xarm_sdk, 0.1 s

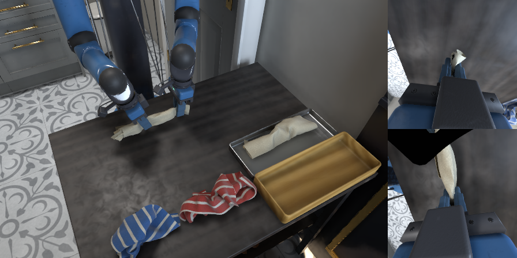R 431 -126 39, 0 31 -95, 100 -1 0, 13. L 429 0 36, 0 -11 -99, 100 0 0, 11. Base. Camera 1106 -290 790, -58 30 -76, 46 89 -1
right.set_servo_cartesian([431.2, -126.2, 38.5, -179.9, -17.8, 89.5])
right.set_gripper_position(113)
left.set_servo_cartesian([429.4, -0.5, 36.4, -179.9, 6.2, 89.9])
left.set_gripper_position(100)
base.move(0.0, 0.0, 0.0)

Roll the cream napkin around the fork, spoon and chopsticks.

right.set_servo_cartesian([430.4, -126.0, 40.7, -179.9, -17.8, 89.7])
right.set_gripper_position(92)
left.set_servo_cartesian([429.5, -0.3, 37.5, -179.9, 6.1, 90.0])
left.set_gripper_position(79)
base.move(0.0, 0.1, 0.0)
